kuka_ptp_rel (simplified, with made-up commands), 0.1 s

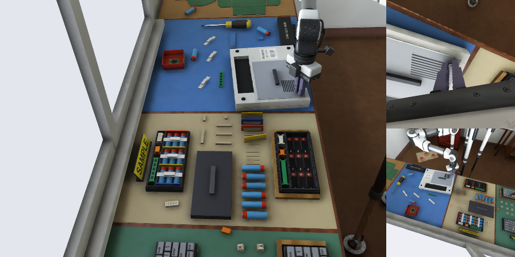R joints 9 89 -96 134 -95 86 48, 424 295 814, 0 1 -100, -97 23 0, 8. Torso joints 592. Base. Camera -135 1232 1679, 56 -46 -69, -69 -72 -8

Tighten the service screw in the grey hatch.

PTP_REL {A1 -0.10, A2 -0.39, A3 0.19, A4 -0.30, A5 0.24, A6 0.53, A7 13.04}
GRIP(0.0)
